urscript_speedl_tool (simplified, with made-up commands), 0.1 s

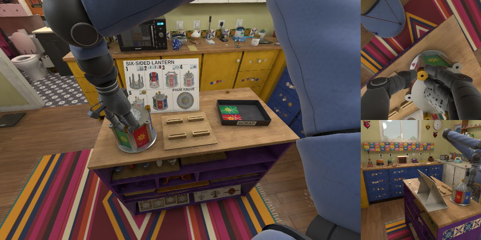R -205 387 373, -1 99 11, -84 -6 54, 13, tips 0 -18 176, 15 16 177, -15 17 178. Camera 554, 0 68 73, 100 0 0

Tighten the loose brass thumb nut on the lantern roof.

speedl(in_tool([-0.008, 0.002, -0.021, 0.01, 0.01, -1.20]), a=5)
rq_move(228)
set_thumb([0.000, -0.015, 0.005])
set_index([0.000, 0.021, 0.001])
set_middle([0.000, 0.021, 0.001])
